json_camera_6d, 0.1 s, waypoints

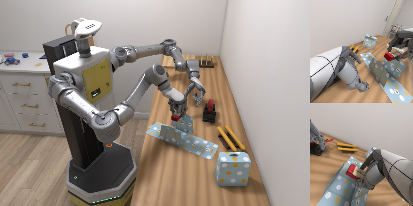R 117 51 1125, 7 85 52, 84 23 -50, 19, tips 14 25 134, 17 72 135, 7 48 68, -11 47 60. L 201 -7 1269, -47 88 -4, -74 -36 57, 48, tips 12 -7 134, 16 -95 135, 7 -47 80, -11 -44 72. Base. Camera 1643, -1 -83 -55
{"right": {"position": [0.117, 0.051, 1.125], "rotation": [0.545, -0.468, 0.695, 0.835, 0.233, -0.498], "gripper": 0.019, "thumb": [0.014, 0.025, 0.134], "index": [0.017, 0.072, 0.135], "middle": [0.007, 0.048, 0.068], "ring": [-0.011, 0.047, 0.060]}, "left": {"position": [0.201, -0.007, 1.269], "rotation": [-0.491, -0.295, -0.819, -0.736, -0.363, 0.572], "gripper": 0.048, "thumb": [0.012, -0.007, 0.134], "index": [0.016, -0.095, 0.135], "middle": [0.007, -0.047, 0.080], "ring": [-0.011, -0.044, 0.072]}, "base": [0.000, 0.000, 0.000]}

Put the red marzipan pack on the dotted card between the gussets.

{"right": {"position": [0.116, 0.066, 1.133], "rotation": [0.528, -0.476, 0.703, 0.846, 0.218, -0.487], "gripper": 0.004, "thumb": [0.013, 0.035, 0.132], "index": [0.017, 0.063, 0.133], "middle": [0.007, 0.048, 0.068], "ring": [-0.011, 0.047, 0.060]}, "left": {"position": [0.200, -0.007, 1.269], "rotation": [-0.504, -0.291, -0.813, -0.728, -0.363, 0.581], "gripper": 0.047, "thumb": [0.012, -0.008, 0.134], "index": [0.016, -0.094, 0.135], "middle": [0.007, -0.047, 0.080], "ring": [-0.011, -0.044, 0.072]}, "base": [0.000, 0.001, 0.000]}
